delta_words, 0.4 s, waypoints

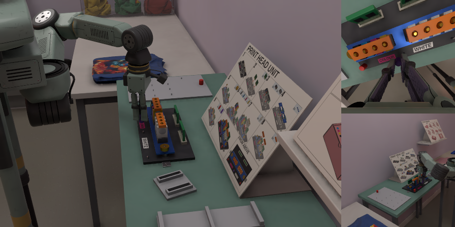R -100 574 1080, 0 100 1, -18 1 -98, 13. Base. Camera 644, -1 47 88, 100 1 0

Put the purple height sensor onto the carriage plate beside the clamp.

R right 7 down 17 near 18 tipnear 1 cw 1 close 5 B500500500
